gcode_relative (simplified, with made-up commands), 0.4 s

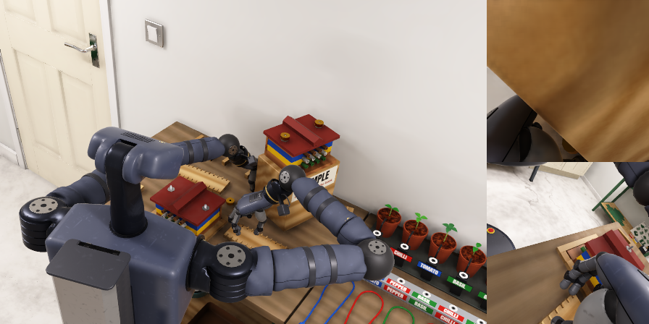R 379 -196 93, 0 0 -100, -19 98 0, 36, tips 15 21 124, 24 72 125, 6 72 125, -10 40 66, -22 39 60. L 655 -179 18, -15 -20 -97, -77 63 -1, 40, tips 15 -20 124, 24 -74 125, 6 -75 125, -10 -40 66, -22 -39 59. Base. Camera -672 -394 1153, 78 17 -61, 26 -96 7

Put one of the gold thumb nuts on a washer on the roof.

T1 G91 G1 X0.0 Y0.0 Z0.0 A0.0 B0.0 C0.0 S36.2
T2 G91 G1 X0.3 Y0.2 Z-0.2 A0.0 B0.0 C0.0 S30.8
T2 M100 (thumb) -0.1 -5.3 -0.1
T2 M100 (index) 0.0 4.5 0.0
T2 M100 (middle) -0.5 4.9 -0.1
